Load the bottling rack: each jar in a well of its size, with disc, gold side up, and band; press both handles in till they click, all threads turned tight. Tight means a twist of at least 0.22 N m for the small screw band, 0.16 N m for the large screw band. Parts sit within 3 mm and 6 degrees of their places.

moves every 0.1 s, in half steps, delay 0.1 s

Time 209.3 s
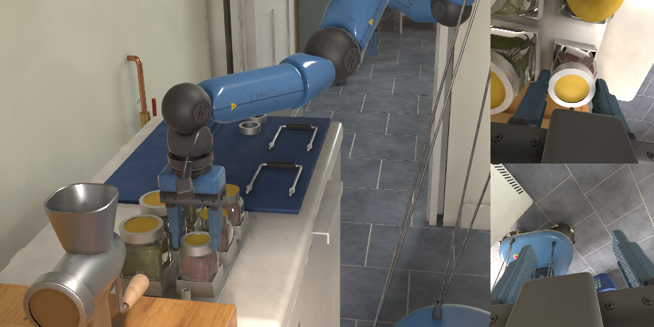C524 R578658781500600500561500580094e624608716 L477656511500600500598500478053e536594565

hold
hold
L502500500500504500500
L502500500500506500500
L502500500500510500500
L502500500500510500500
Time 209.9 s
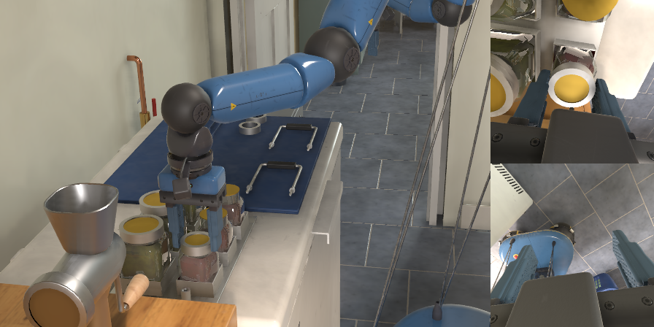C524 R578658781500600500561500580094e624608716 L477656511500600500597500474053e536594565

hold
hold
L502500502500506500517
hold
hold
L502498500
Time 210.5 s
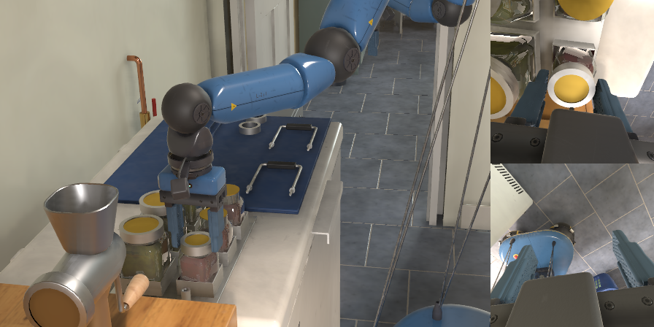C524 R578658781500600500561500580094e624608716 L477656511500600500596500471064e536594565

hold
L500500500500500500500
L498506500500498500500
L500514500500496500500
L500518500500494500500
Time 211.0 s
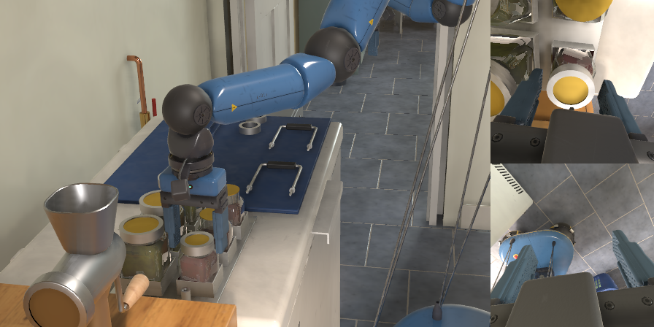C524 R579658781500600500561500580094e624608716 L477657511500600500596500471070e536594565

L500522500500492500500
L500518500500494500500
L500512500
hold
hold
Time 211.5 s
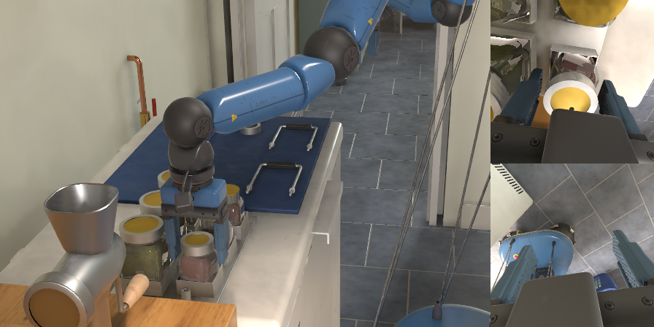C524 R579658781500600500561500580094e624608716 L477662511500600500597500476070e535594565

L500500500500500500475
hold
hold
hold
hold
hold
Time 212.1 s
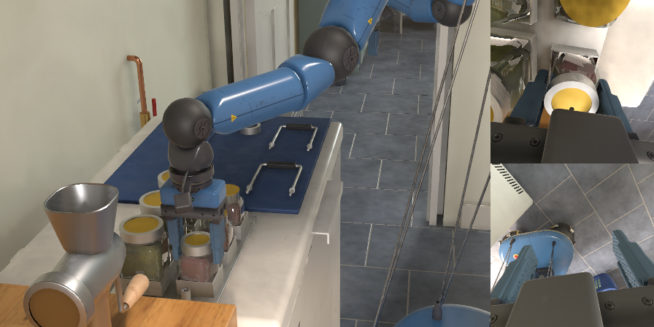C524 R578658781500600500561500580094e624608716 L477662511500600500597500476058e535593565

hold
L502498500500492500500
L502498500500486500500
L502498500500482500500
L502498500500480500500
L502498500500482500500
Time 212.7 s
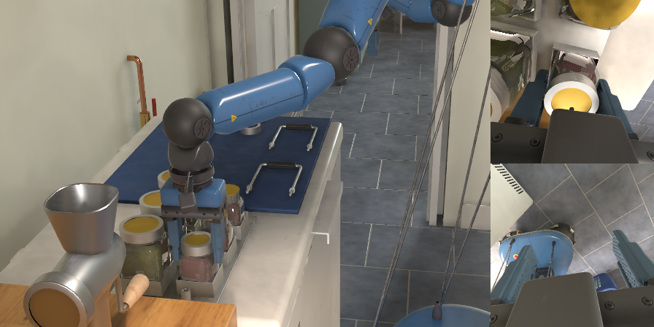C524 R578658781500600500561500580094e624608716 L477662511500600500599500485057e535594565

L500500500500484500500
L500500500500490500500
hold
hold
L500498500500500500513
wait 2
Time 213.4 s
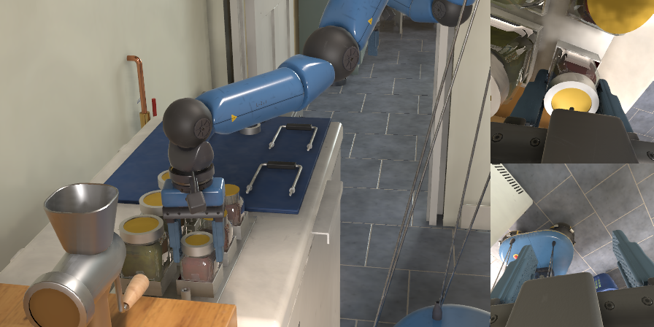C524 R578658781500600500561500580094e624608716 L477662511500600500600500496057e535593565

hold
hold
hold
hold
hold
L500484500
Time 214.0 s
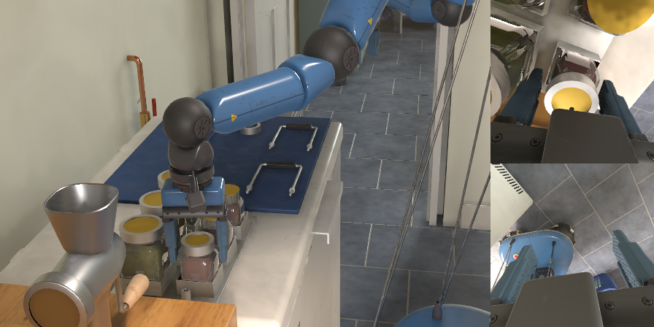C524 R579658781500600500561500580094e624608716 L477662511500600500600500496070e535593565

L502464502500500500496
L505450512500498500500
L510446531500496500500
L518458567500490500500
L526476602500486498500
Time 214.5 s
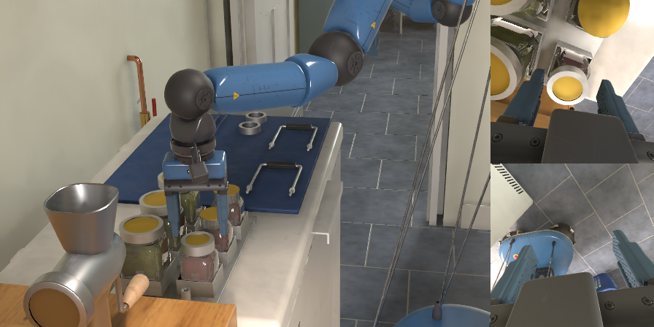C524 R578658781500600500561500580094e624608716 L478650516500600499600500499066e538596568

L531490618500484498500
L531498624498482498500
L529504626498482498500
L527506626500482498500
L521506625500482500500
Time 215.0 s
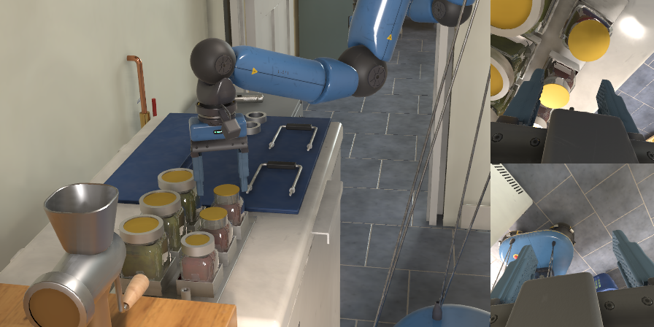C524 R579658781500600500561500580094e624608716 L486648549501600497599500515066e551609588

L517508627500482500500
L513510627502482500500
L511510627502484500500
L509510629502484500500
L507510629502484500500
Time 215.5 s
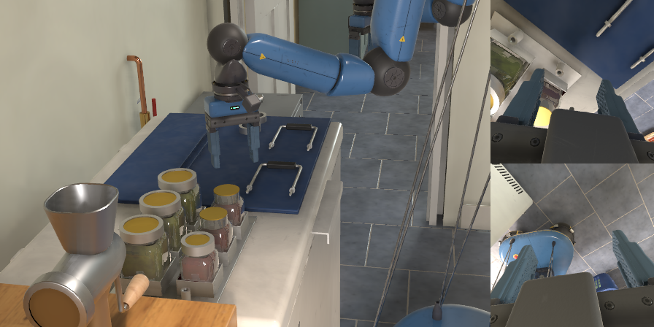C524 R579658781500600500561500580094e624608716 L490650584501600497595500531066e565613601

L505510626504484498500
L505510628504484498500
L507510629504484498500
L507510629502484500500
L505510630502484500500
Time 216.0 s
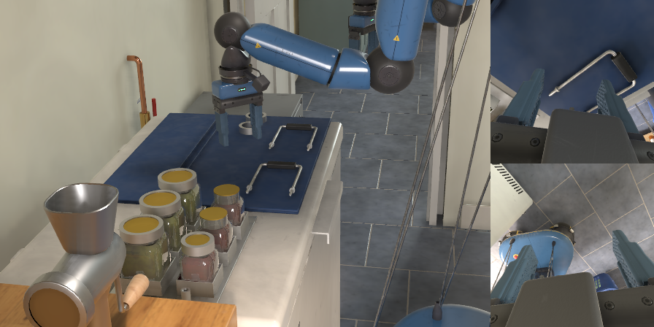C524 R578658781500600500561500580094e624608716 L492653620502600498589499545066e568613605

L505510630504484500500
L505510628504484500500
L505510628502484500500
L507510629502482500500
L507512629502482500500
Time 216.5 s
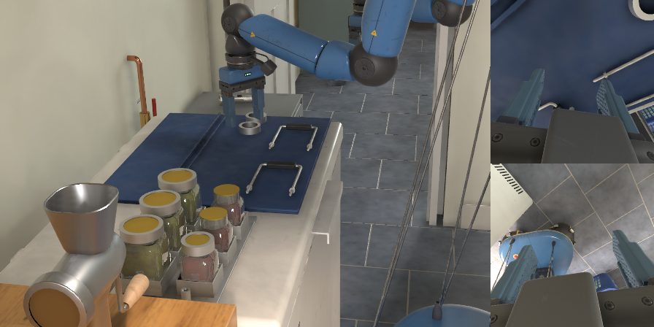C524 R579658781500600500561500580094e624608716 L494656655502600499581500558066e561612613

L505514622502482502500
L504516612504482502500
L503514582504486502500
L503510550502490500500
L503504524
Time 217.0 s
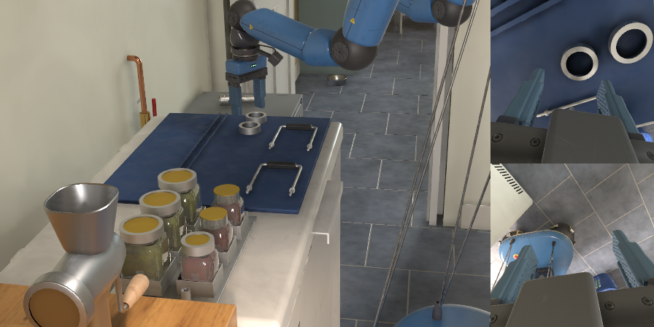C524 R578658781500600500561500580094e624608716 L495659683500600500571500570066e553607627

hold
hold
hold
L500512500
L500526502
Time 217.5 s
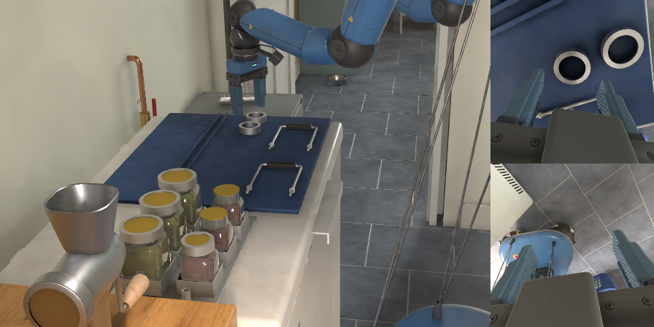C524 R579658781500600500561500580094e624608716 L495660685500600500571499571066e552606629

L500536500
L498540500
L500536500
L500528500
L500518500
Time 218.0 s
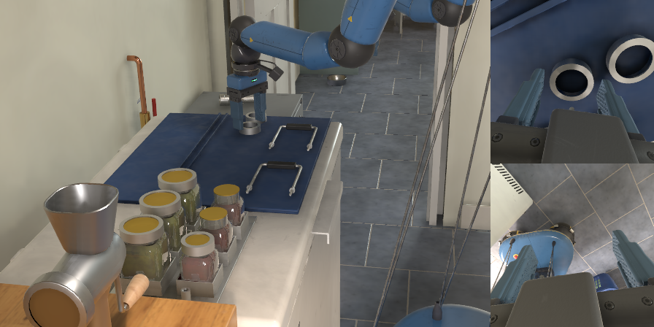C524 R578658781500600500561500580094e624608716 L495670685501600500571499571066e552606629

L500510500500500502475
L500506500
hold
hold
hold
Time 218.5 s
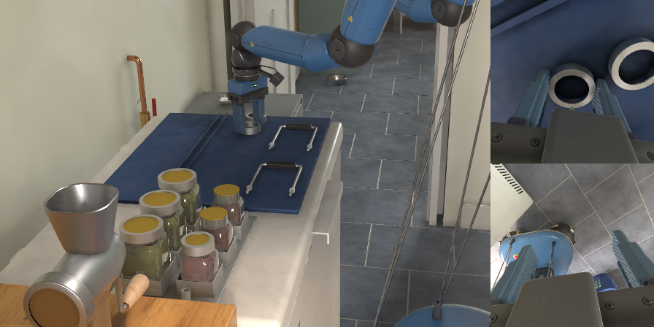C524 R579658781500600500561500580094e624608716 L495672685500600500571500571053e552606629

hold
hold
L500484498500498500500
L500468492500494500500
L498460468500470500500
L495462442500442498500
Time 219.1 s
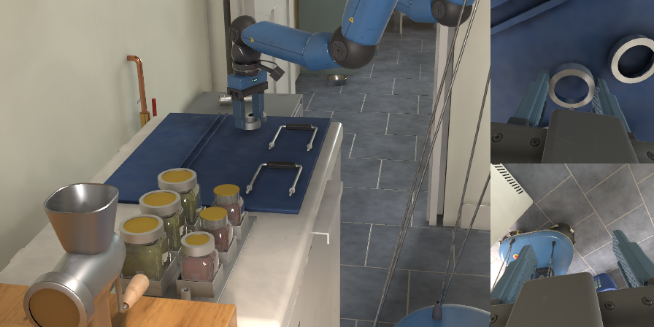C524 R578658781500600500561500580094e624608716 L495668684500600500567500575053e552607628

L493470415498422498500
L492478399496414500500
L492482389498410500500
L490482385498408500500
L490484385496408500500
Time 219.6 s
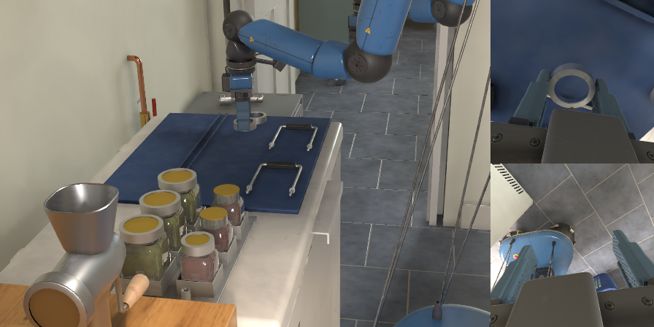C524 R578658781500600500561500580094e624608716 L493660658500600500494500600053e559611617

L490484385496410500500
L490484385496410500500
L490484383496408502500
L490484383496408502500
L490484383496410502500
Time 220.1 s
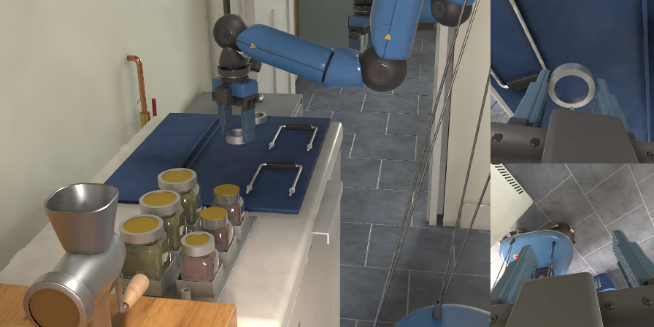C524 R579658781500600500561500580094e624608716 L490656626501600498419502558053e565613608

L490486383496410502500
L490484383496408502500
L490484383496408504500
L490484383496410504500
L488484383498410504500
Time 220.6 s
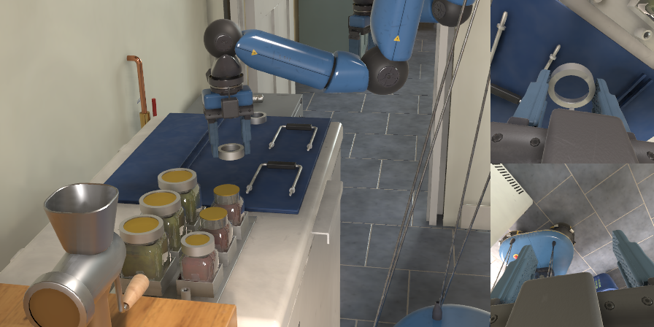C524 R579658781500600500561500580094e624608716 L487651594501600497403500474053e564613603

L488484383498410504500
L490486383498408502500
L488488383498408502500
L488492383498410502500
L488494385500410502500
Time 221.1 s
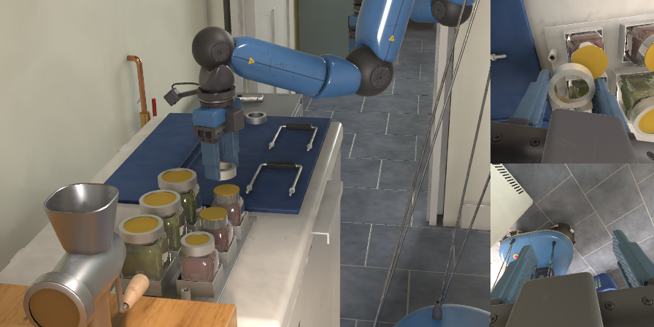C524 R579658781500600500561500580094e624608716 L485648561501600497459498409053e556611595

L490500393500410502500
L489506403502414502500
L492508427502434502500
L495506454500456502500
L497504478498478502500
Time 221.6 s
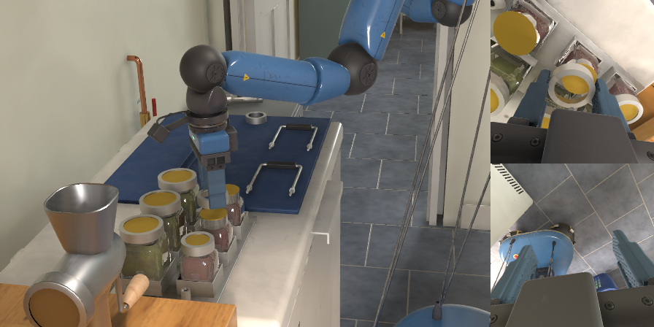C524 R578657781500600500561500580094e624608716 L482649537501600500531500405053e546605582

hold
hold
hold
L504510500
L508522500
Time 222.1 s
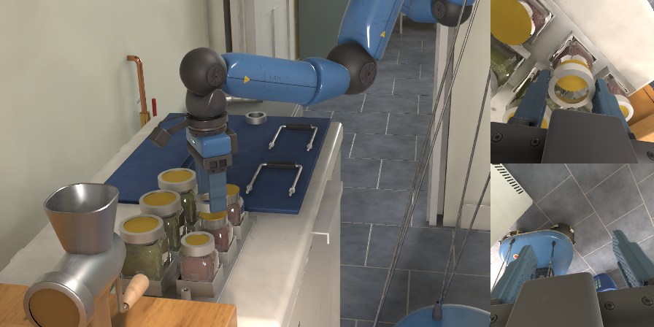C524 R579658781500600500561500580094e624608716 L482649535500600499537499407053e546605581

L506524500
L502520500500504500500
L500516500500526500500
R500500500 L500516500500552500500
L500510500500578498500
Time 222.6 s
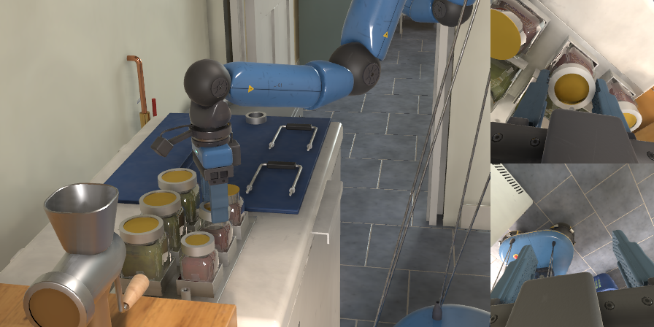C524 R579658781500600500561500580094e624608716 L483654535499600499523500403053e547606582

L502510498500598498500
L502510498500606498500
L502508500500606500500
L502506500502606500500
L502506500502608498500
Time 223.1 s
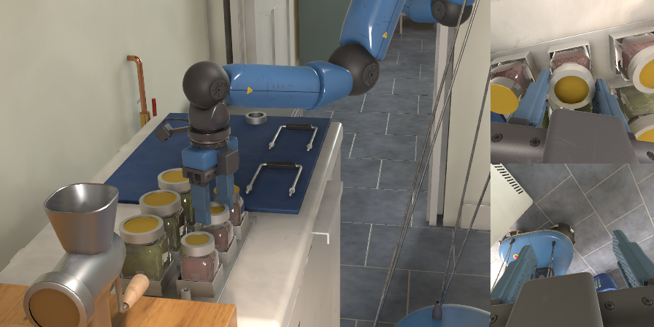C524 R579658781500600500561500580094e624608716 L482655534499600499435499424053e547606582

L502506500502608498500
L502506502502606498500
L502506502500606498500
L502506502500608498500
L502506502502608498500
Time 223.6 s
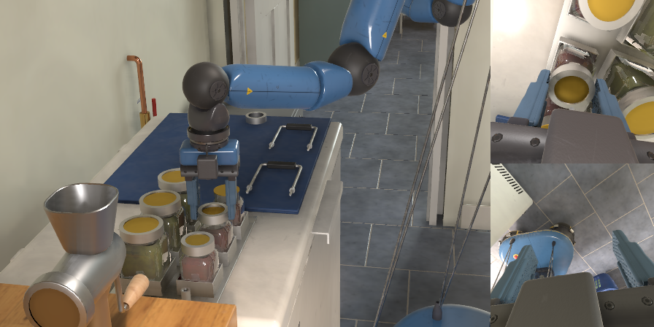C524 R579658781500600500561500580094e624608716 L482655534499600499401499516053e547606581

L502506502500608498500
L504506502500606498500
L504506502500606498500
L504506502500606498500
L504506502500606498500
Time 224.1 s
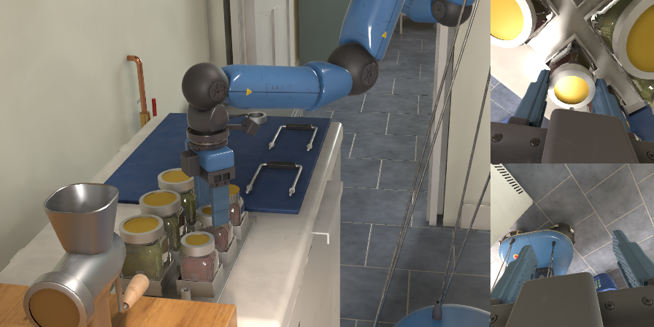C524 R579658781500600500561500580094e624608716 L482655535499600500462500592053e547605581

L504506502500608498500
L504506502500608498500
L504506502498608498500
L504506502498606498500
L506506502500606498500
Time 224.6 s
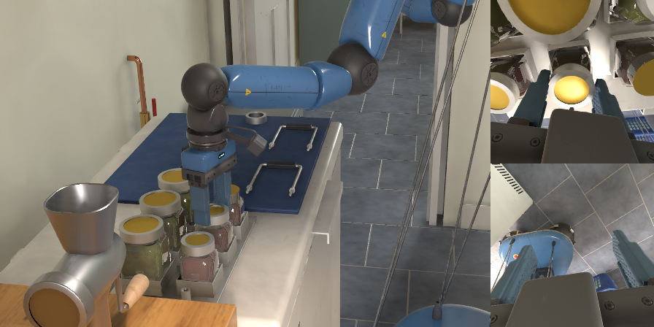C524 R579658781500600500561500580094e624608716 L482655535499600500559500581053e546605581

L506506500500608498500
L506506500500608500500
L506506500500606500500
L504506500498606498500
L504506500498604498500
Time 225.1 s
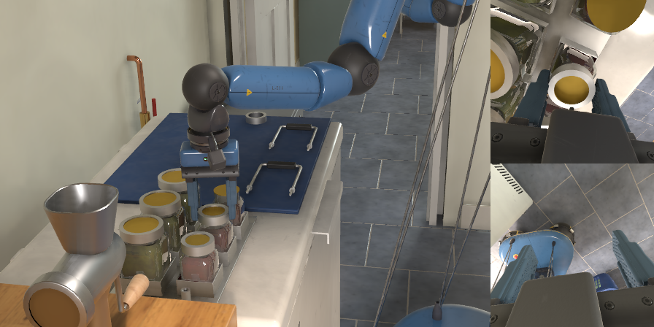C524 R579658781500600500561500580094e624608716 L482655535500600500600500491053e547605581

L504506500500588500500
L504506500500568500500
L504506500500538500500
hold
hold
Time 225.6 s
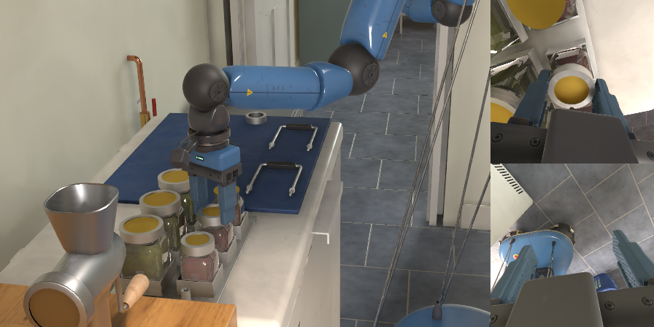C524 R579658781500600500561500580094e624608716 L482655535499600500576500436053e547606582

L504506500500500498510
hold
hold
hold
hold
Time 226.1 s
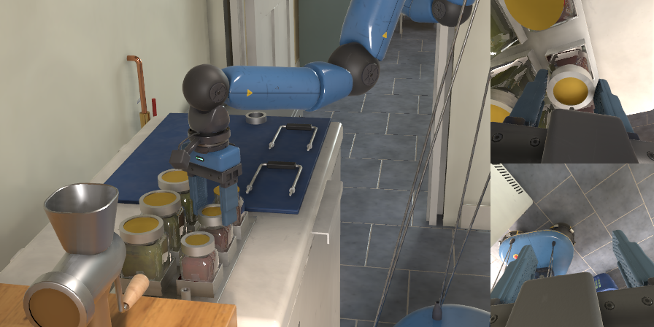C524 R579658781500600500561500580094e624608716 L483656535500600500576500435063e547606582

L500498500
L500498500500496500500
L500498500500476500500
L498500500500450500500
L498500500500424500500
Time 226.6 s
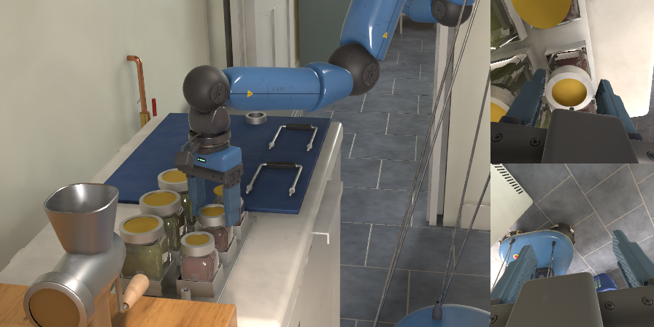C524 R579658781500600500561500580094e624608716 L483656535500600500584500447063e547606582

L498498500500406500500
L498498500500398500500
L500498500500396500500
L500498500500398500500
L500498500500398500500
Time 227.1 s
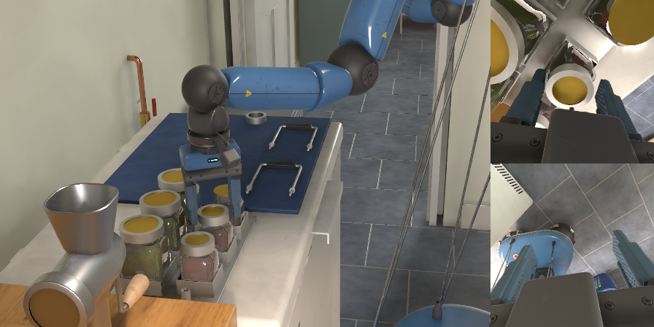C524 R579658781500600500561500580094e624608716 L482656535500600500594500535063e547605582

L498500500500396500500
L498500498500398500500
L500498498500398500500
L500498498500398500500
L500500498500396500500
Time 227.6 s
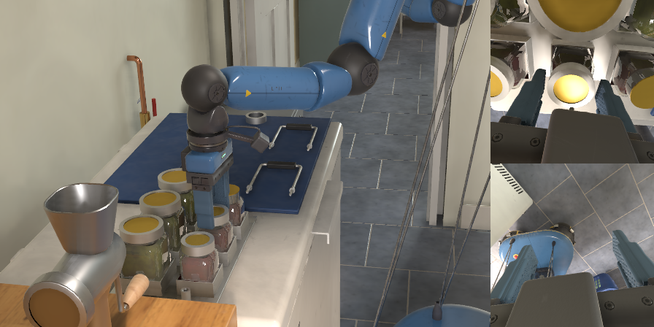C524 R579658781500600500561500580094e624608716 L482656535500600500521500598063e547605581

L500500498500396500500
L502498500500398500500
L502498500500398500500
L502500498500398500500
L500500498500400500500
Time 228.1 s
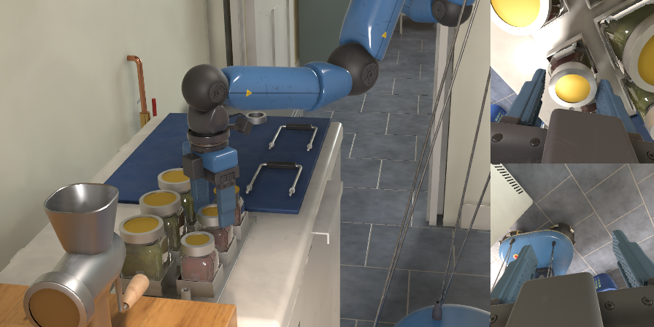C524 R579658781500600500561500580094e624608716 L482656535500600500430500571063e547605581

L500498500500416500500
L502498502500436500478
L502500502500464500500
hold
hold
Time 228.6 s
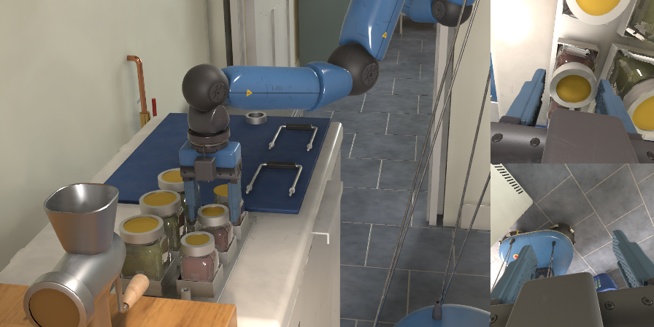C524 R579658781500600500561500580094e624608716 L482656535500600500402500519063e547605581

hold
L502500500
L502500500500504500500
L502500500500524500500
L502500500500548500500
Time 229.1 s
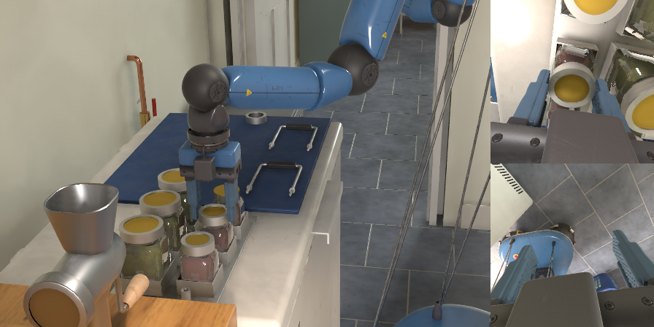C524 R579658781500600500561500580094e624608716 L482655535500600500403500523053e547606582

L502500500500572500500
L502500500500592500500
L502500500500598498500
L502500500500598498500
L502500500500600500500
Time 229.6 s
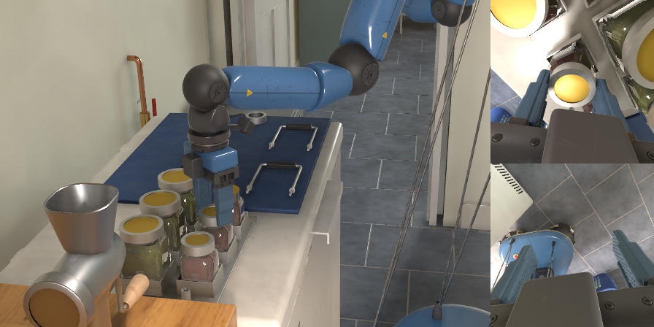C524 R579658781500600500561500580094e624608716 L482656535500600500448500585053e547606582

L502500502500600500500
L502500502500598498500
L500500502502600498500
L500500502502600498500
L502500502502598500500
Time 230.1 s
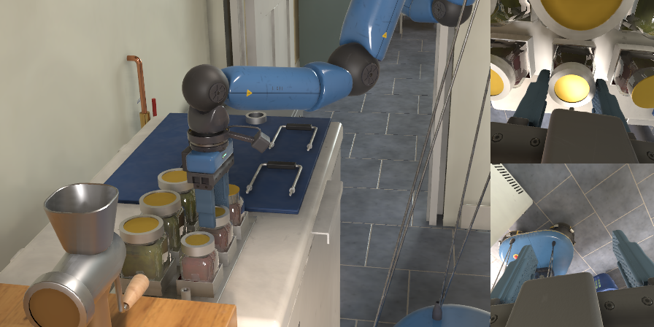C524 R579658781500600500560500580094e624608716 L482656535500600499540501591053e547606582

L502500502502586500500
L502500502502574498500
L504500502502564498500
L504500502502554498500
L504498502502550498500
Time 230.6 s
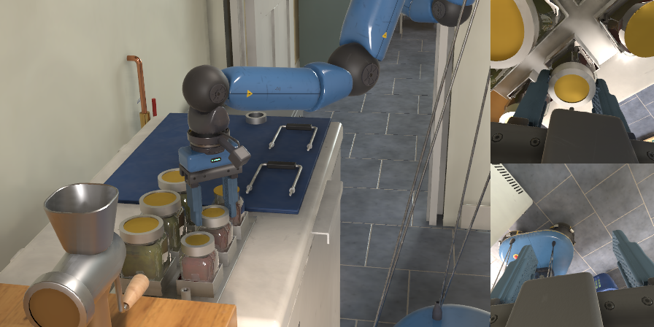C524 R579658781500600500561500580094e624608716 L482656535499600499592501540053e547606582

L504498502500548498500
L504498502500548498500
L504498502500550498500
L506500502502546498500
L506500502502538498500
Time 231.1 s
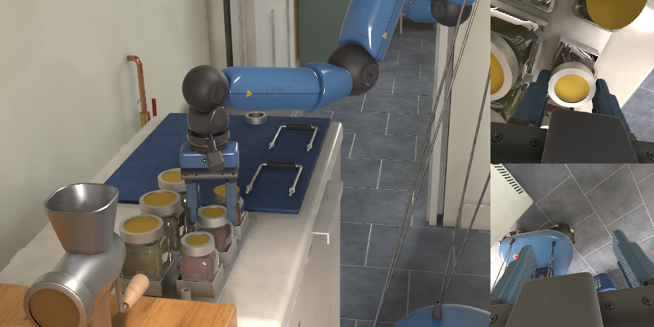C524 R578658781500600500561500580094e624608716 L482656535499600499600501495053e547606582

L506500502500526498500
L506500504500518498500
L506500504500512498500
L506500502500508498500
L506500502502506498500
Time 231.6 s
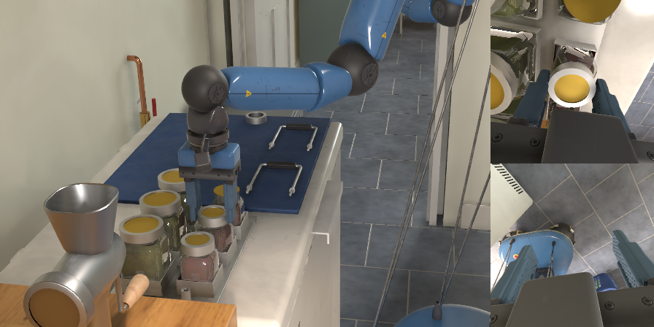C524 R578658781500600500561500580094e624608716 L482656535499600499597500478054e547606582

hold
hold
L506500502500502498517
hold
hold
hold
